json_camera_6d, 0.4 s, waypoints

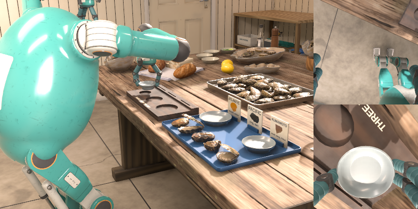R -42 -99 1766, 3 95 31, -95 -7 32, 74, tips 0 -47 146, 12 44 147, -12 44 147. L -319 -369 1803, 4 95 31, 67 21 -71, 126, tips 0 75 145, 12 -74 147, -12 -74 147. Base. Camera 531, -4 -95 -31
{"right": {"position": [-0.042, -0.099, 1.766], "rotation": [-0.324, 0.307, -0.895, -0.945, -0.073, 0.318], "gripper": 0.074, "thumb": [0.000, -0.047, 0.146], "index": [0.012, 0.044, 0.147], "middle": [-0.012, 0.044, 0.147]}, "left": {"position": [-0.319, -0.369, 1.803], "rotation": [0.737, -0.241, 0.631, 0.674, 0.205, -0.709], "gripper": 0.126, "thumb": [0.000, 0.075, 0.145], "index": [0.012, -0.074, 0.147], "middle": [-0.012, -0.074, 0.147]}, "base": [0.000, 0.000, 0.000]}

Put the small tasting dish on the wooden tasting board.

{"right": {"position": [-0.056, -0.092, 1.790], "rotation": [-0.320, 0.313, -0.894, -0.947, -0.074, 0.313], "gripper": 0.059, "thumb": [0.000, -0.033, 0.145], "index": [0.012, 0.032, 0.146], "middle": [-0.012, 0.033, 0.146]}, "left": {"position": [-0.319, -0.369, 1.803], "rotation": [0.737, -0.241, 0.631, 0.674, 0.205, -0.710], "gripper": 0.126, "thumb": [0.000, 0.075, 0.145], "index": [0.012, -0.074, 0.147], "middle": [-0.012, -0.074, 0.147]}, "base": [0.000, 0.000, 0.000]}
